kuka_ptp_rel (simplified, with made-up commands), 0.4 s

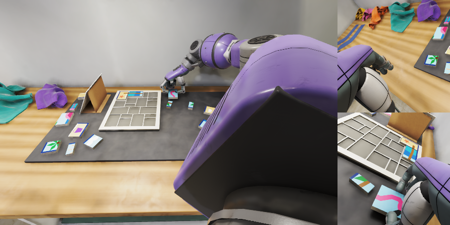R joints -41 94 58 53 142 -70 -72, 427 -590 29, -6 15 -99, 87 49 2, 24, tips 16 20 106, 17 74 108, 6 44 67, -10 41 59. L joints 121 14 -63 113 57 -116 81, 484 -31 206, 0 0 -100, -100 0 0, 96, tips 15 12 123, 21 -106 124, 4 -106 125, -13 -107 122. Torso joints 313. Base. Head -61 40. Camera 158 -74 403, 38 -67 -64, -87 -49 0

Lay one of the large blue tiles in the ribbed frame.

R: PTP_REL {A1 3.83, A2 -12.81, A3 7.78, A4 27.79, A5 -26.17, A6 15.36, A7 40.83}
R: GRIP(8.5)
R: SET_middle({middle_x 0.0, middle_y 0.0, middle_z -1.9})
R: SET_ring({ring_x 0.0, ring_y 0.5, ring_z -1.2})
L: PTP_REL {A1 -0.08, A2 0.05, A3 -0.04, A4 0.00, A5 -0.05, A6 0.07, A7 -0.02}
